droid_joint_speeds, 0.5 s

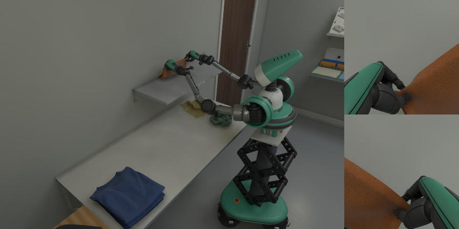R joints 83 10 -33 54 10 -32 26, 823 -115 465, 82 10 -57, 56 7 82, 0, tips 13 36 123, 17 53 126, 7 45 62, -11 43 56, -22 41 51. L joints 84 14 -39 55 16 -31 28, 821 130 467, 82 -12 -56, -56 8 -83, 0, tips 15 -35 124, 17 -54 126, 7 -45 63, -10 -43 56, -22 -42 51. Torso joints 262. Base. Camera -400 1502 1170, 55 -64 -53, -77 -64 -2

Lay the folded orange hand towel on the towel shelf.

[-0.13, 0.08, 0.00, 0.27, -0.02, -0.16, 0.07, 1.00, 0.000, 0.000, 0.000, 0.000, 0.000, 0.000, 0.000, 0.000, 0.000, 0.000, 0.000, 0.000, 0.000, 0.000, 0.000, -0.12, 0.08, 0.02, 0.25, -0.03, -0.15, 0.05, 1.00, 0.000, 0.000, 0.000, 0.000, 0.000, 0.000, 0.000, 0.000, 0.000, 0.000, 0.000, 0.000, 0.000, 0.000, 0.000, 0.000, 0.000, 0.000, 0.000]
